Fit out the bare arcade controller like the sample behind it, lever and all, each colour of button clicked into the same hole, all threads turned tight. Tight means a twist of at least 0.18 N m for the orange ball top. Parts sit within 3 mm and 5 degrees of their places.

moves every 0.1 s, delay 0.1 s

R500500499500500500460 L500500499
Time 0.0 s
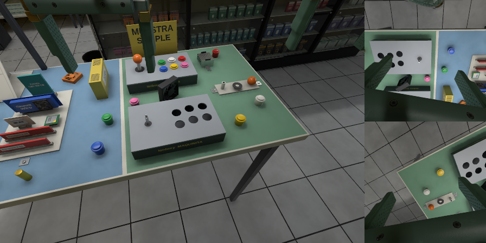C550 R561541321500600499400500500110e611500271 L471540306500600501400500499110e405493279

R494503500500505500460 L497506496
R486508502500513500460 L492517492
R480511503500517500460 L486529488
R478512502500519500476 L482538484
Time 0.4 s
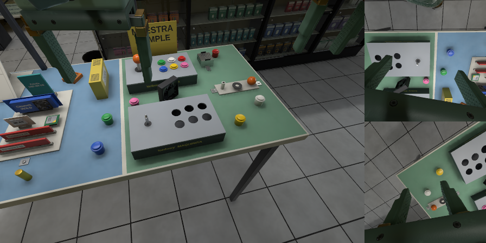C550 R556544322501600499401501516030e609501275 L468548303499600501400499499110e400496279

R478512502500519500500 L480541482
R479512502500519500500 L481540481
R479512503500520501500 L484534484
R479512503501520501500 L489525488
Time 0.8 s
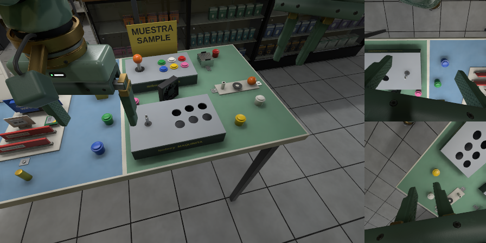C550 R546550323501600499410501544028e604504281 L460565296500600501400500499110e390506278

R479512503501519500500 L494514493
R479512502500519500500 L497505497
R479512502500519501500
R479512503500519501500
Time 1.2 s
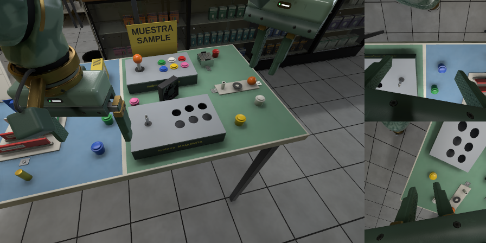C550 R537555324500600499427501568028e598506286 L458569294500600501400500499110e388508277

R479512503500519500500
R479512502500519500500
R479512502501519501500
R479512502501520501500
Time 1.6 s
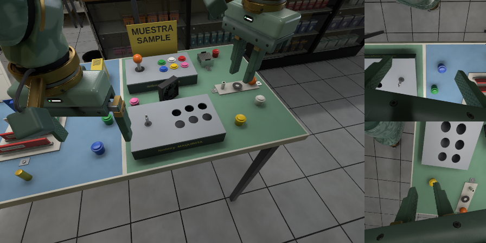C550 R528561325500600500450500586028e591510292 L458569294499600501400499499110e389508277

R479512503500520500500
R479512503500519500500
R479512502500519500500
R478512502500519501500
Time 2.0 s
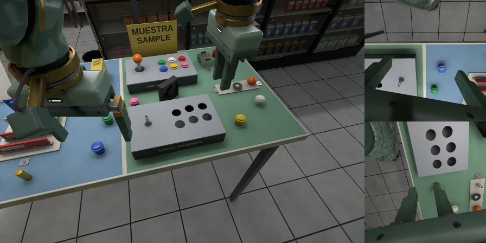C550 R518566327501600499478501597028e584513296 L458569294499600501400499499110e389508277

R479512503501519501500
R479512503501519500500
R480511502500518500500
R481511502500517500500
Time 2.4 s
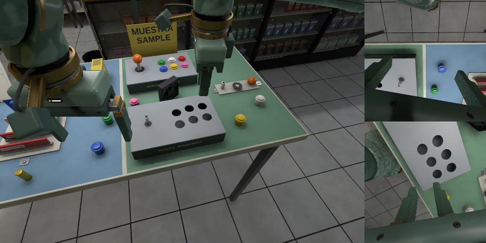C550 R509572328500600500506500600028e576517300 L458569294499600501400499499110e389508277

R487507501500512500500
hold
hold
R500499500501500501500
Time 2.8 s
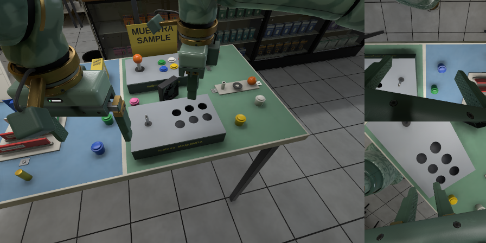C550 R506574328500600500517500599028e572519301 L458569294499600501400499499110e389508277

R500500500
R500500499500500500500 B500500501
B500501509
B499504523
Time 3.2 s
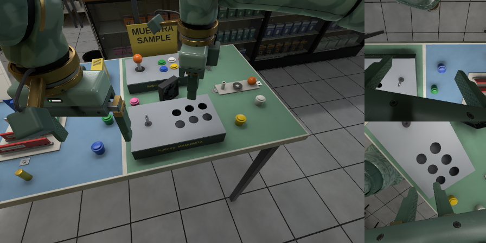C550 R505574328500600500517500599028e572519301 L458569294499600501400499499110e388508277

B498506538
R498499499 B497508550
B496509560
B496511567
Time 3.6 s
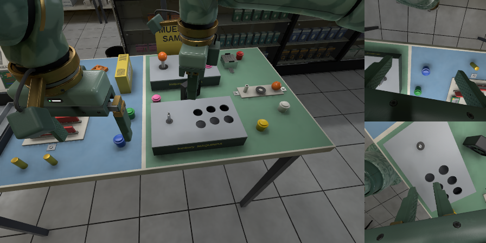C550 R506574328500600500517500599028e573519301 L458569294499600501400499499110e388508277

B496511571
B496511571
B496510567
B497509559
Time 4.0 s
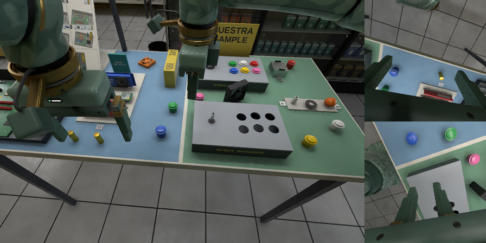C550 R506574328500600500517500599028e573519301 L458569294500600501400500499110e389508277

B498508549
B498506537
B499503522
hold
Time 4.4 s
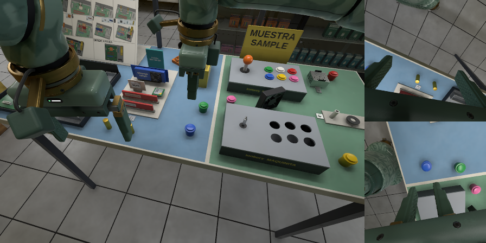C550 R506574328500600500517500599028e573519301 L459569294500600501400500499110e389508277

hold
hold
hold
hold
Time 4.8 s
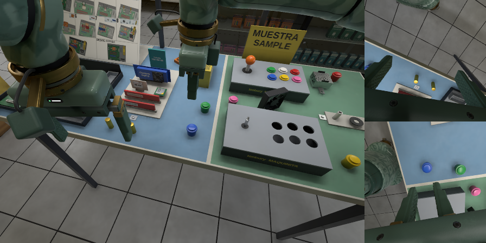C550 R506574328500600500517500599028e573519301 L458569294499600501400499499110e389508277

hold
hold
R500514500
R500530500
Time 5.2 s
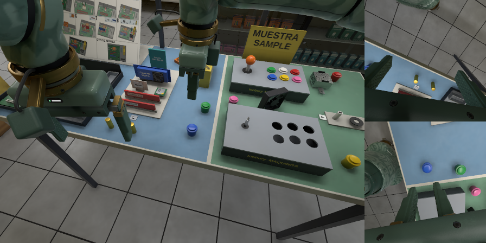C550 R506576328500600500517500599028e573520301 L458569294499600501400499499110e389508277

R501542501
R501547501
R501540500
R500528499
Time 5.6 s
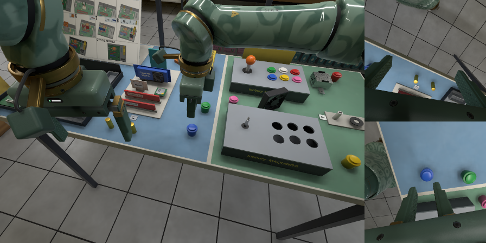C550 R506595328500600500517500599028e573531303 L458569294499600501400499499110e388508277

R500514499
hold
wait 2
R500500500
R501505500
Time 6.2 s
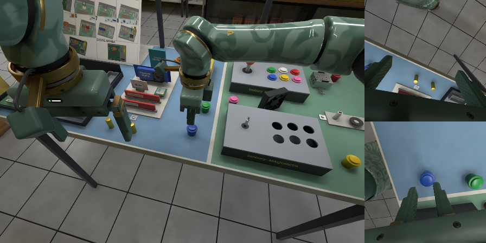C550 R506598328500600500517500599028e573533303 L458569294499600501400499499110e389508277

R502513501
R503519502
R502520502
R502518501
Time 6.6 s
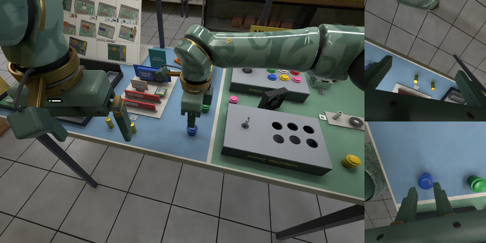C550 R507605329500600500517500599028e573538303 L458569294499600501400499499110e388508277

R501514500
R500509499
R500504500
hold
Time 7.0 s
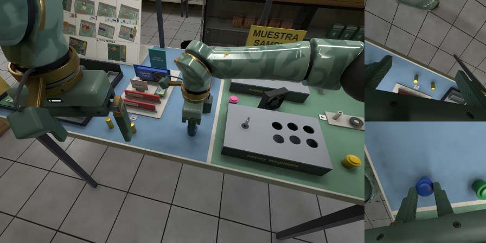C550 R507610329500600500517500599028e573540303 L458569294499600501400499499110e388508277

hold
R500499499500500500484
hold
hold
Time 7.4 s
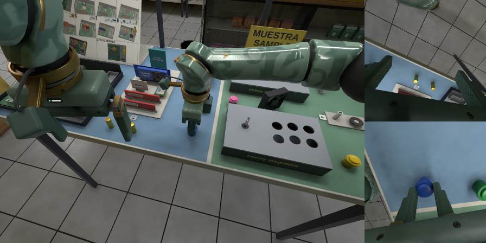C550 R507610329500600500517500599023e573540303 L458569294499600501400499499110e388508277

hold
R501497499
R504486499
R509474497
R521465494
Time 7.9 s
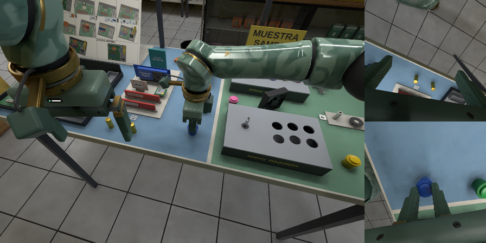C550 R508606329500600500517500599023e575537303 L458569294499600501400499499110e389508277

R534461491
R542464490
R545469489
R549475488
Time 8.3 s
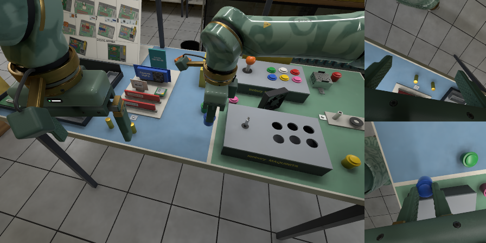C550 R523591326499600500517500599023e592527297 L458569294500600501400500499110e388508277

R552481487
R554491487
R555500487500500499500
R553509488
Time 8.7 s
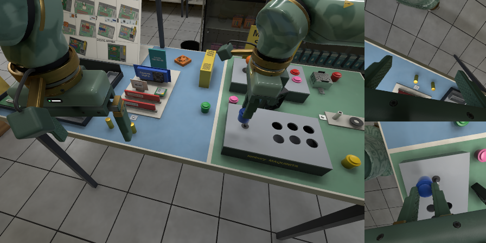C550 R546585321499600500517500599023e611525284 L458569294500600501400500499110e388508277

R549515489
R539516491
R526513494
R512507497
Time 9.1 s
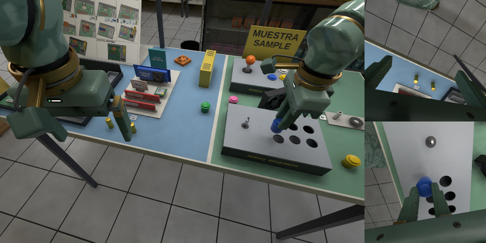C550 R564591317499600500517500599023e622529272 L458569294499600501400500499110e388508277

R504502498
hold
hold
R500507500
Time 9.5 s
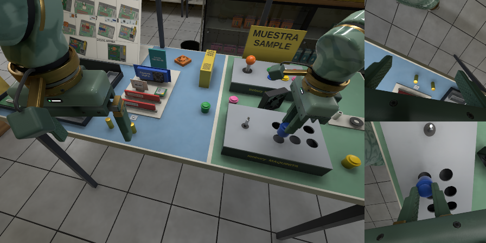C550 R566592316500600500517500599023e623529271 L458569294499600501400499499110e388508277

R501514499
R501514499
R500509499
R500509499
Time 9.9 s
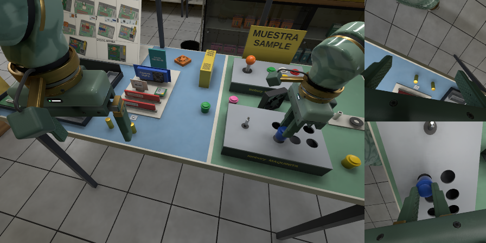C550 R567597316500600500517500599023e623531272 L458569294499600501400499499110e388508277

R500510500
R500511500
R500512500
R500512500
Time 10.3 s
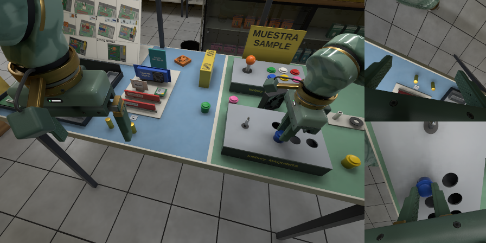C550 R567602316500600500517500599023e623534272 L458569294499600501400499499110e388508277

R500512500
R500510500
R501513500
hold
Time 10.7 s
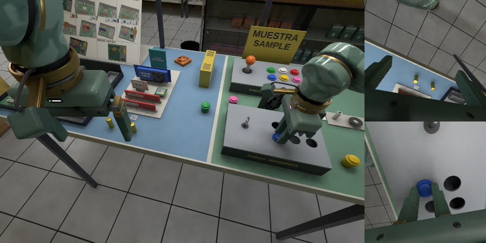C550 R567604316500600501517499599023e623535273 L458569294500600501400500499110e389509278

R501511500
R501506500
R501500500
R501499500
